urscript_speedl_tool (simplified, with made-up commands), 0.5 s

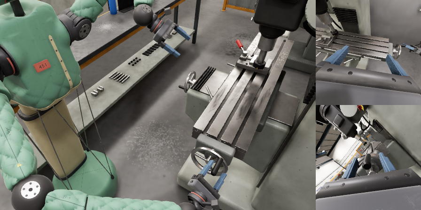R 226 797 464, 62 -16 77, 68 59 -43, 62. L 105 509 899, 80 52 -29, -44 19 -88, 110. Camera 1958, 0 69 72, 100 0 0

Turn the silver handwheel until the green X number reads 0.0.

right: speedl(in_tool([-0.007, 0.001, 0.039, 0.00, 0.00, 0.00]), a=5)
right: rq_move(111)
left: speedl(in_tool([0.008, -0.001, 0.003, 0.01, 0.12, 0.01]), a=5)
left: rq_move(0)
